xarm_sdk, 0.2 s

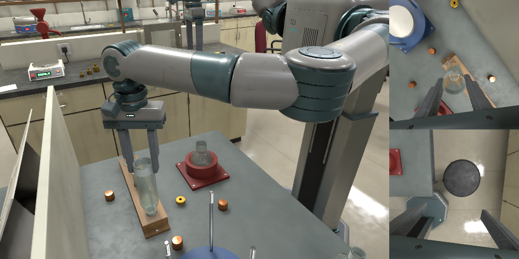R 420 -311 1136, 0 0 -100, 0 -100 0, 128. L 719 244 996, -1 0 -100, 93 -36 -1, 49. Base. Camera 727 760 1381, -23 -84 -50, -96 28 -3
right.set_servo_cartesian([419.7, -311.1, 1136.3, -179.9, 0.2, 0.0])
right.set_gripper_position(850)
left.set_servo_cartesian([718.5, 243.9, 996.0, -179.7, 0.0, 69.2])
left.set_gripper_position(326)
base.move(0.0, 0.0, 0.0)

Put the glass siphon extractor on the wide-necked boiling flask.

right.set_servo_cartesian([419.2, -311.2, 1136.4, -179.9, 0.1, 0.0])
left.set_servo_cartesian([710.8, 236.8, 1038.0, -179.8, 0.0, 69.2])
left.set_gripper_position(243)
